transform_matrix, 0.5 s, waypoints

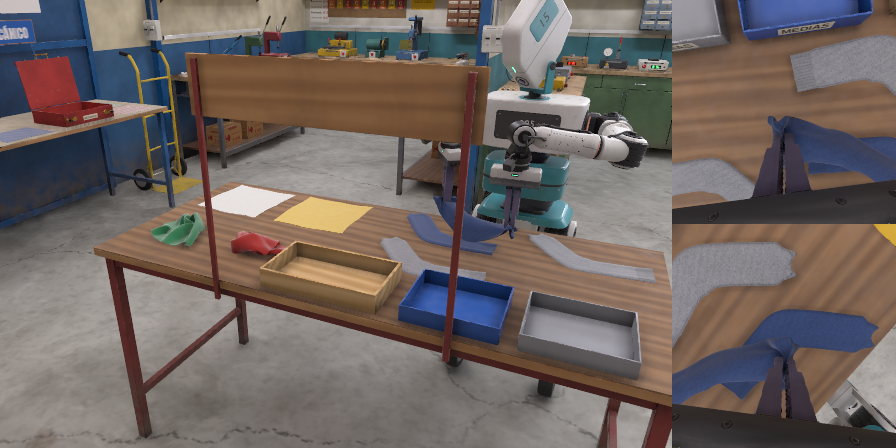R 385 -174 941, 0 0 -100, -84 -54 0, 6. L 512 54 939, 0 1 -100, 9 -100 -1, 4. Base. Camera 1952 311 1523, -80 -46 -39, -50 87 0
right matrix: 0.539 -0.842 -0.001 0.385 -0.842 -0.539 0.004 -0.174 -0.004 -0.002 -1.000 0.941; gripper: 0.006
left matrix: 0.996 0.086 -0.003 0.512 0.086 -0.996 0.008 0.054 -0.002 -0.008 -1.000 0.939; gripper: 0.004
base: 0.000 0.000 0.000

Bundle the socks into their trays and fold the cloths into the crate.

right matrix: 0.546 -0.838 0.002 0.370 -0.838 -0.546 -0.004 -0.326 0.004 0.000 -1.000 0.931; gripper: 0.007
left matrix: 0.994 0.112 0.002 0.489 0.112 -0.994 -0.005 -0.102 0.001 0.006 -1.000 0.930; gripper: 0.000
